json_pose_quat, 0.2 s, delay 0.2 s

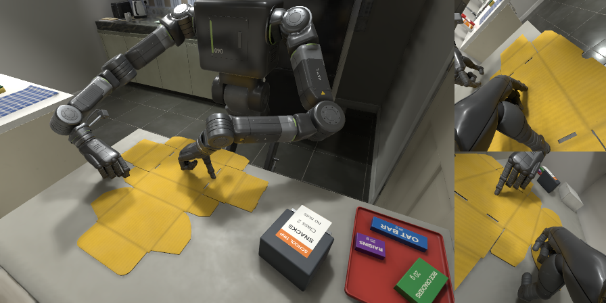R 557 -146 23, 1 12 -99, 1 99 12, 28, tips 16 17 106, 16 76 108, 6 44 74, -10 40 66, -21 39 60. L 410 56 12, 0 0 -100, 0 100 0, 74, tips 15 14 122, 15 -105 124, 6 -44 75, -10 -40 67, -21 -39 60. Base. Camera 860 433 537, -68 -39 -62, -48 88 -3
{"right": {"position": [0.557, -0.146, 0.023], "rotation": [0.002, 0.006, 0.998, 0.059], "gripper": 0.028, "thumb": [0.016, 0.017, 0.106], "index": [0.016, 0.076, 0.108], "middle": [0.006, 0.044, 0.074], "ring": [-0.010, 0.040, 0.066], "little": [-0.021, 0.039, 0.060]}, "left": {"position": [0.410, 0.056, 0.012], "rotation": [0.001, 0.000, 1.000, -0.002], "gripper": 0.074, "thumb": [0.015, 0.014, 0.122], "index": [0.015, -0.105, 0.124], "middle": [0.006, -0.044, 0.075], "ring": [-0.010, -0.040, 0.067], "little": [-0.021, -0.039, 0.060]}, "base": [0.000, 0.000, 0.000]}

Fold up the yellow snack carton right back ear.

{"right": {"position": [0.556, -0.147, 0.024], "ring": [-0.010, 0.041, 0.066], "little": [-0.022, 0.039, 0.059]}, "left": {"position": [0.427, 0.057, 0.003], "rotation": [-0.002, 0.000, 1.000, 0.002], "gripper": 0.071, "thumb": [0.015, 0.011, 0.123], "index": [0.016, -0.106, 0.124], "middle": [0.006, -0.043, 0.075]}}
